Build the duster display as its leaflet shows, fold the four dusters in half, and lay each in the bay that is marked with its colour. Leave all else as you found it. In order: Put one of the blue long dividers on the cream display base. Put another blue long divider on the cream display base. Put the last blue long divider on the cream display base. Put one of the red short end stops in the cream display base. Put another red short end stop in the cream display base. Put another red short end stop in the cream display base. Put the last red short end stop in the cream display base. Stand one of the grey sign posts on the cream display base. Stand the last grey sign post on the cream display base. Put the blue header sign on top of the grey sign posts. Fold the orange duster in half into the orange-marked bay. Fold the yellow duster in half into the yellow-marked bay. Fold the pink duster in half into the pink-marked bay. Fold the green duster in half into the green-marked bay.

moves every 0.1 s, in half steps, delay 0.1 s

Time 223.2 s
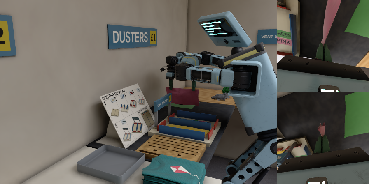C513 R559592698500600500547500588002e630537728 L599592677500600500547500588002e563548609

R518480490 L518480490
R511486493 L513486494
R507492495 L508492497
hold
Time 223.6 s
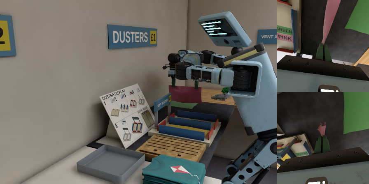C513 R562589696500600500547500588002e632535729 L602588676500600500547500588002e564547609

hold
hold
hold
hold
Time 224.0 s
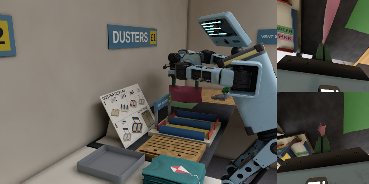C513 R562589696500600500547500588002e632535729 L602588676500600500547500588002e564547609

hold
B499501500
B496504500
B491510500
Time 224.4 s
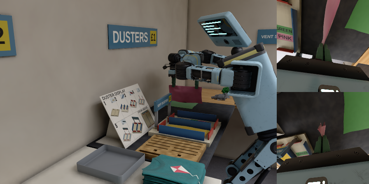C513 R562589696500600500547500588002e632535728 L602588675500600500547500588002e564547609

B486517500
B480523500
B476528500
B473531500
